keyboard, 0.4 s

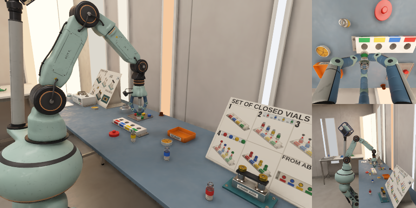R -89 360 1089, 0 100 0, -21 0 98, 21, tips 0 -17 146, 16 9 146, -16 10 146. Base. Camera 491, 0 28 96, 100 -2 0

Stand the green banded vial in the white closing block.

> a2 f30 s1 x15
